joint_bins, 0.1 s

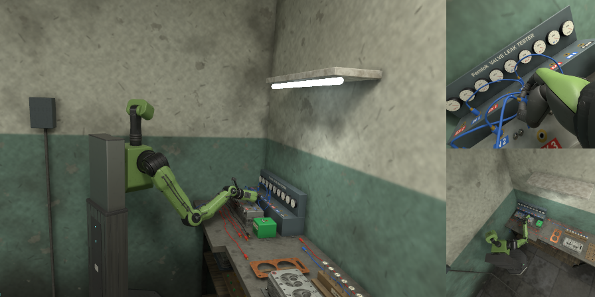R joints 23 20 92 -48 93, 700 -307 923, 82 38 -43, 43 -90 1, 1, tips 13 35 106, 18 56 110, 6 46 62, -10 44 55. Torso joints 636. Base. Camera -682 -1426 1513, 69 71 -16, 72 -69 5

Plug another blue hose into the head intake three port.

128 128 128 128 128 1 128 128 128 128 129 128 128 128 128 128 128 128 128 128 128 128
